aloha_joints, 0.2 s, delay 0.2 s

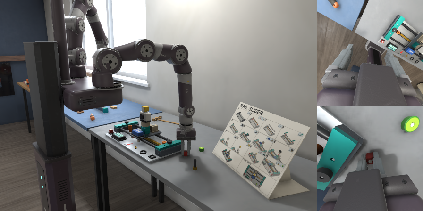R joints 14 76 9 90 -1 5 -63, 422 -282 20, 0 0 -100, 75 -66 0, 19. L joints 34 7 16 124 0 33 -14, 303 351 351, 0 0 -100, 34 -94 0, 85. Torso joints 871. Base. Camera -410 -1140 567, 59 77 -24, 79 -61 -1
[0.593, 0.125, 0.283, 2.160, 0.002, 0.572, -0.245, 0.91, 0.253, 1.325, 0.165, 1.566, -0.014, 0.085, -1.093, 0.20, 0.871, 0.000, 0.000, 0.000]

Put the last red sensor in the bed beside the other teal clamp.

[0.594, 0.123, 0.284, 2.161, 0.002, 0.571, -0.247, 0.91, 0.260, 1.189, 0.184, 1.685, -0.018, 0.084, -1.058, 0.00, 0.871, 0.000, 0.000, 0.000]
